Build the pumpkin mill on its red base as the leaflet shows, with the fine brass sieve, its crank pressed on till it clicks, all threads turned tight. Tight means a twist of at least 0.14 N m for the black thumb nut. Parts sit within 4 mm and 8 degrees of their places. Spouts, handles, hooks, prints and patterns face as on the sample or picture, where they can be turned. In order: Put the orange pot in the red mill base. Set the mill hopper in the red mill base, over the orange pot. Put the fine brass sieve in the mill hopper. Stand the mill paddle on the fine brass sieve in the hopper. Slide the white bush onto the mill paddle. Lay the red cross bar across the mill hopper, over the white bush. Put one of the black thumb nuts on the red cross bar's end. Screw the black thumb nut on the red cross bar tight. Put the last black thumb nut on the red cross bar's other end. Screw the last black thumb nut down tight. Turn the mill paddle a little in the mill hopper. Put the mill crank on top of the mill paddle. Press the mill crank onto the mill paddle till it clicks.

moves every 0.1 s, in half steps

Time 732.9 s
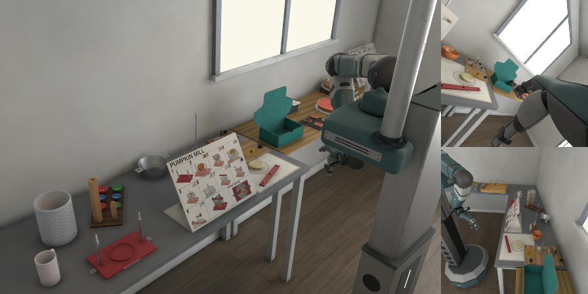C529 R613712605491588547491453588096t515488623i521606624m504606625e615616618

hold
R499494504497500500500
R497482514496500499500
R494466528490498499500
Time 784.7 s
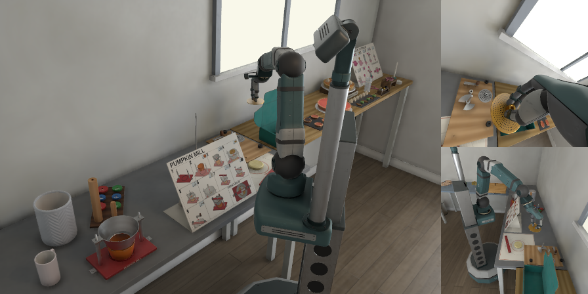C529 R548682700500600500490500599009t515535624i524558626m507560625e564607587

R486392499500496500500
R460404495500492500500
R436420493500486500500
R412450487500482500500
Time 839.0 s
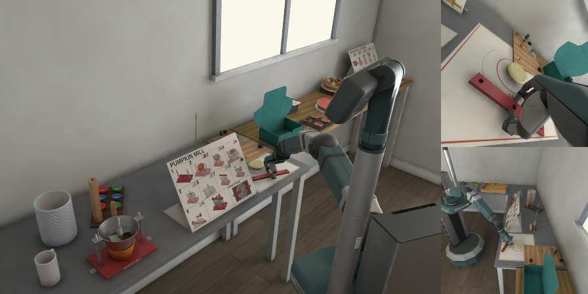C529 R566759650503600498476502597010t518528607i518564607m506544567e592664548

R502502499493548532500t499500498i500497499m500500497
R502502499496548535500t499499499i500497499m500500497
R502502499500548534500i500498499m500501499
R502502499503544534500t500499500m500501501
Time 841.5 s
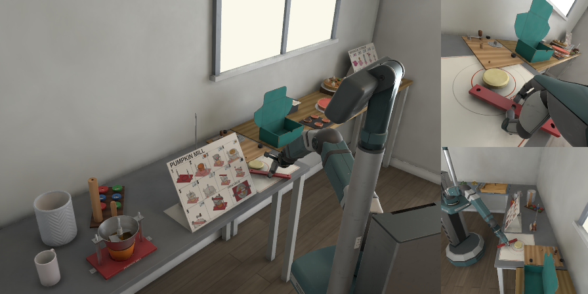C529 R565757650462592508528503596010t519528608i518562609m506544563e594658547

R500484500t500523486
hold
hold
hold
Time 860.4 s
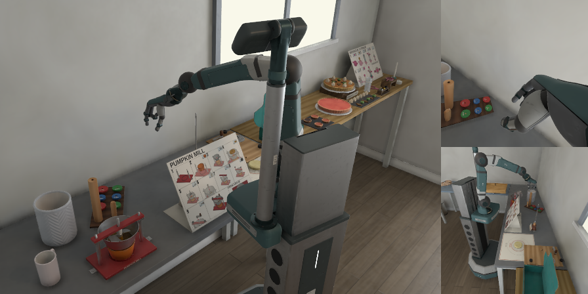C529 R443673605477596486424491564024t515520624i515574625m506544574e559603564

R598502555503516495500
R599504557503518495500
R598506562504518493500
R597508564504520493500
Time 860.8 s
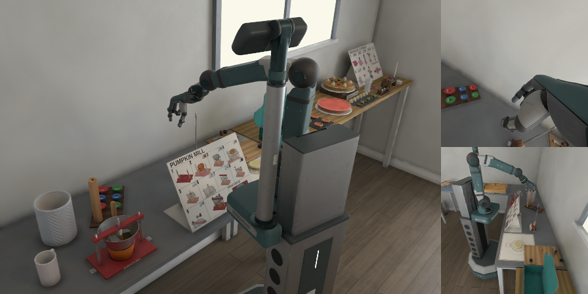C529 R464674616478597490432492573024t515519624i515574625m506544574e570604558

R593512566504522493500
R591514569502522492500
R589516573502524492500
R589520577502524492500
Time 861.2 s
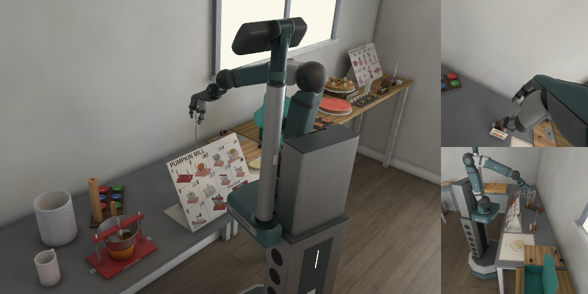C529 R483677630481598495444493583024t515520624i515574625m506544574e574605552

R588524579502524492500
R584526582503524495500
R581528584503524495500
R578530585501524494500
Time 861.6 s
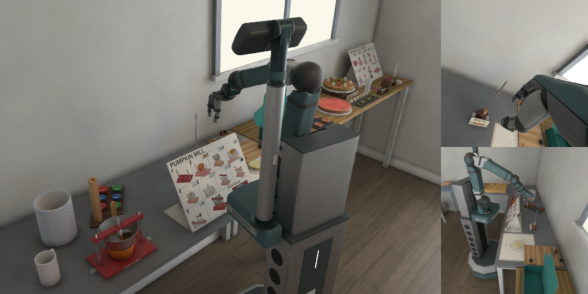C529 R500682645484599499460494591024t515520624i515574625m506544574e570604552

R577534586501522494500
R576534588501520494500
R578534589501520494500
R577534586500518493500
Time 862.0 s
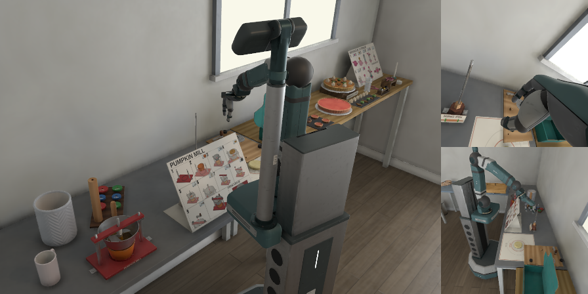C529 R513688661488599501472495596024t515520624i515574625m506544574e564603561

R577534586500518493500
R577534586501516494500
R577536586501516494500
R577536586500514496500
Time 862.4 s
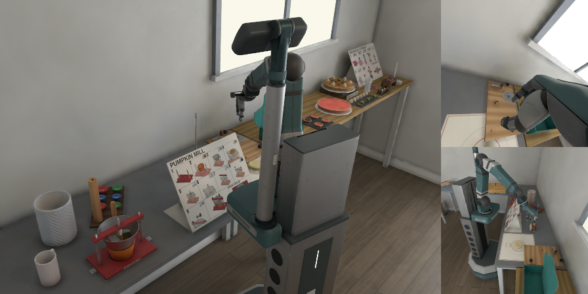C529 R530696680493600502486497599024t515520624i515574625m506544574e560604575

R575534585499514495500
R575534585499512495500
R575538583500510496500
R573546582501510494500
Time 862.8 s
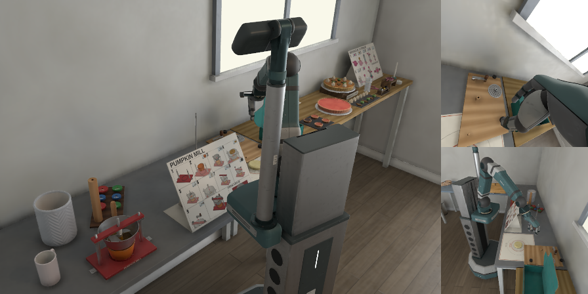C529 R545704698497600501495499600024t515520624i515574625m506544574e560609592

R567558576500508496500
R557574565500506496500
R545590549499504497500
R533602535501504498500
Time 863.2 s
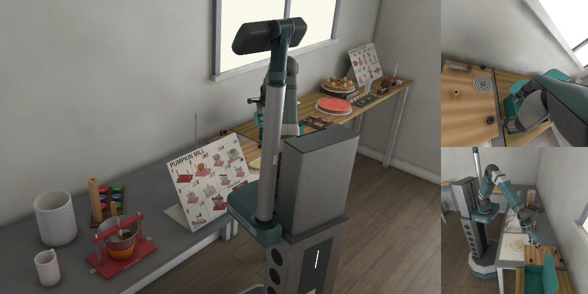C529 R557719711499600499500501600024t515520624i515574625m506544574e562617609

R520606521501502498500
R510602510
R505586503
R502562501
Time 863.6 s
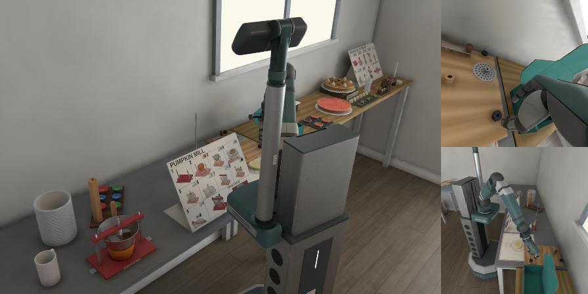C529 R560740714500600499500501600024t515520624i515574625m506544574e563627621

R500536500
R500514500
hold
hold
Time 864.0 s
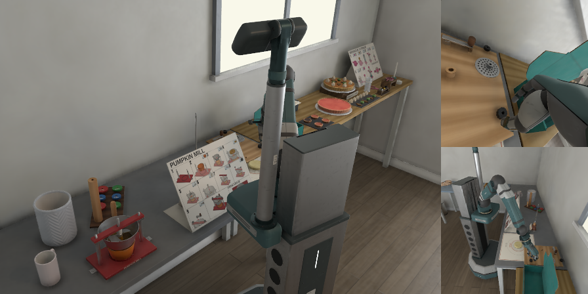C529 R560745714500600500500500600024t515519624i515574625m506544574e563629623

R500510500
R500522500
R500530500
R500532500
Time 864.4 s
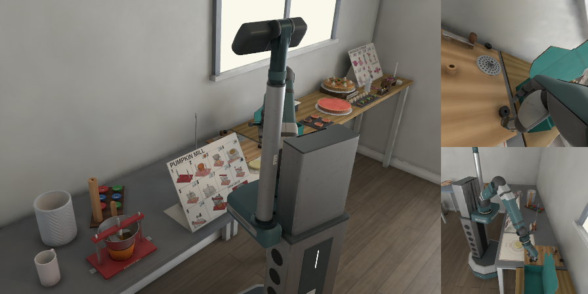C529 R560748714500600500500500600024t515519624i515574625m506544574e563631625

R500528500
R500522500
hold
hold
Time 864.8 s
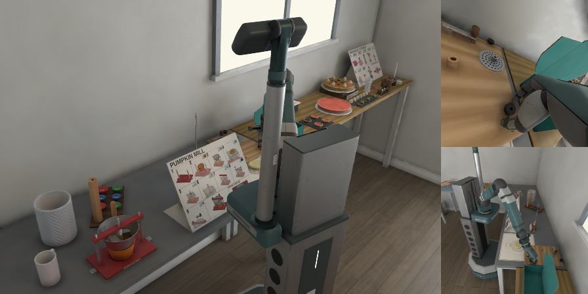C529 R560753714500600500500500600024t515519624i515574625m506544574e563634628

hold
hold
Rt500507500i500495500
hold
Ri500495500
